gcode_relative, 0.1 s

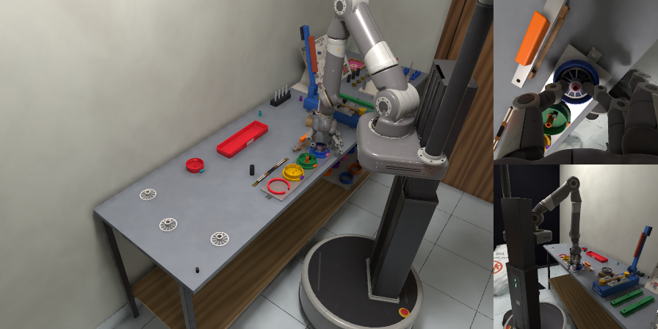R 285 -272 852, 3 -12 -99, -100 -3 -2, 24, tips 0 -25 176, 30 99 175, 0 22 178, -30 99 175. Base. Camera 355 1282 1949, 14 -77 -62, -98 -18 0

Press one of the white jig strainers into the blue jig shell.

G91 G1 X0.1 Y-0.1 Z5.4 A0.0 B0.0 C0.0 S32.9
M100 (thumb) 0.0 -1.4 -0.1
M100 (index) 0.0 4.2 -3.3
M100 (middle) 0.0 1.3 -0.1
M100 (ring) 0.0 4.4 -2.7
